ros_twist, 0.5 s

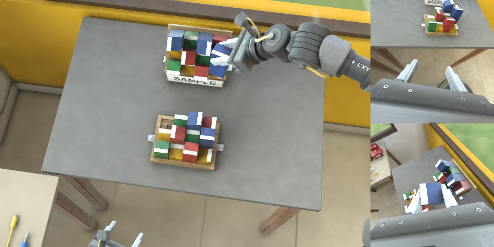R 710 -315 349, 60 37 -71, 52 -85 0, 43. L 484 142 166, 39 -60 -70, -84 -54 0, 70. Base. Camera 261 96 1366, 31 -20 -93, -56 -83 0

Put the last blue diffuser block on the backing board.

right_twist: {linear: {x: -0.003, y: -0.004, z: 0.000}, angular: {x: 0.00, y: 0.00, z: 0.00}}
right_gripper: {position: 0.026}
left_twist: {linear: {x: 0.000, y: -0.003, z: 0.000}, angular: {x: 0.00, y: 0.00, z: 0.00}}
left_gripper: {position: 0.070}
cmd_vel: {linear: {x: -0.031, y: 0.000}, angular: {z: 0.066}}
